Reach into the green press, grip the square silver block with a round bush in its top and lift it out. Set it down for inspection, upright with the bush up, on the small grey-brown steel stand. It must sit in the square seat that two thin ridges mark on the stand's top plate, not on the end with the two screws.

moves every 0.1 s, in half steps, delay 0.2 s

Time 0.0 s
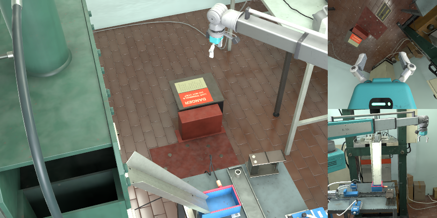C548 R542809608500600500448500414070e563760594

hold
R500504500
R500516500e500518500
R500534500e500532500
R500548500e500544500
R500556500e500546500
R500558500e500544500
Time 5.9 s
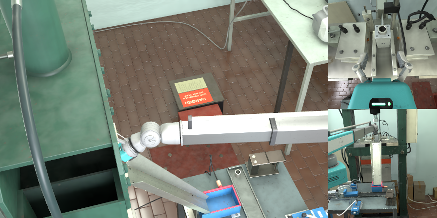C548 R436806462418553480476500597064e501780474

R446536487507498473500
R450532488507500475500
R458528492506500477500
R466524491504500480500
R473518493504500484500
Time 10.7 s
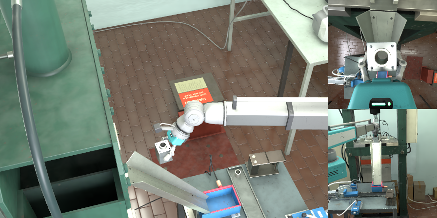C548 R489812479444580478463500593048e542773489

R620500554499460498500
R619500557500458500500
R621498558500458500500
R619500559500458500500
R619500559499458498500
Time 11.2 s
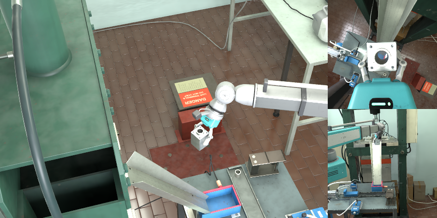C548 R522812494455580460433500574048e569773509

R618500561499458498500
R618500561500458500500
R619500563500458500500
R619500563499458498500
R619500563499458498500
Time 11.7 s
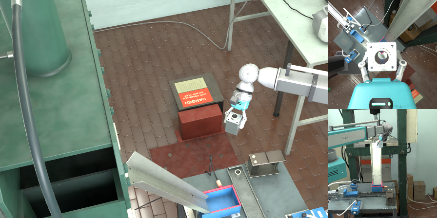C548 R558812511475579445409499540048e595773531

R617500564501460498500
R615500564501464498500
R610500563499468498500
R601500558500476500500
R588500549502484499500
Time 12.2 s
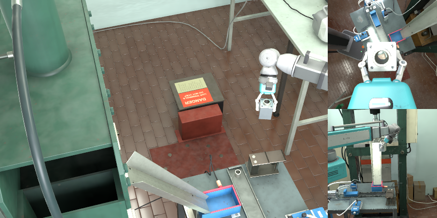C548 R589812528496579439400500506048e615773546

R568500538501492498500
R551500533501496498500
R534500523
R521500515
hold
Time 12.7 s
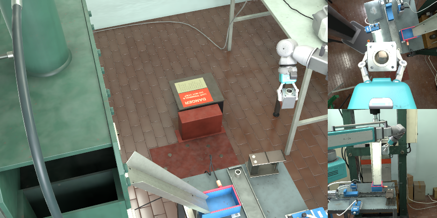C548 R608812539502580440400499496048e626773553

R502498501
hold
hold
hold
hold
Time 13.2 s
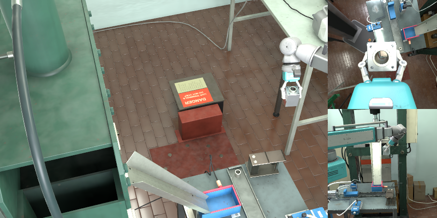C548 R610812541503580440400500496048e629773554

R500502500
R500508500e499510502
R500514500e499518502
R501522502e499526502
R501530502e499534502
R500538500e498538501
R500544500e499542498
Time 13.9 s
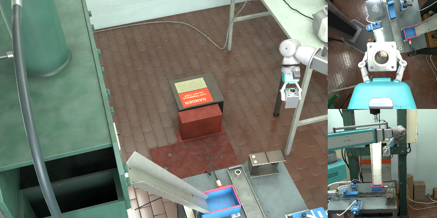C548 R610815541503580440400500496048e629776554

R500550500e499544498
R500554500e499544496
R500554500e499544498
R502552499e500544500
R502550501e501544502
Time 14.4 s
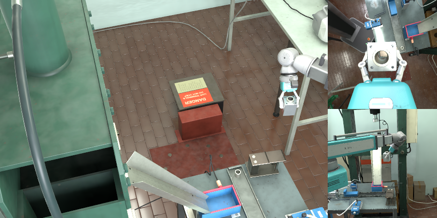C548 R610827541502581441400500496048e629787554

R501552502e498544501
R500552500e498544501
R500550500e498544501
R500550500e498544501
R500552500e498544501
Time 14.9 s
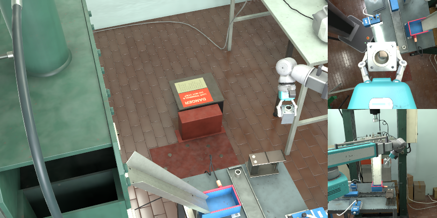C548 R610839541502581441400500496048e629800554

R500552500e500544500
R500552500e500544500
R501552502e500544500
R501552502e500544500
R502552499e500544500
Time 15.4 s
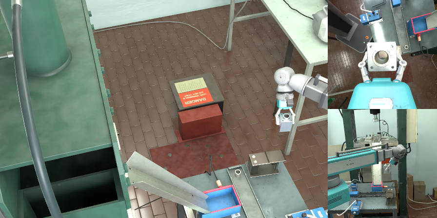C548 R610852541502581441400500496048e629812554

R502552499e500544500
R500550500e498544501
R500550500e499544502
R500552500e498544501
R500552500e500544500
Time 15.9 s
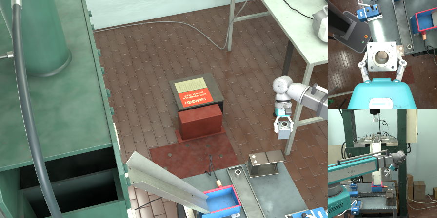C548 R610864541502581441400500496048e629825554

R501552502e498544501
R501550502e499544502
R500550500e498544501
R500550500e500544500
R500552500e500544500
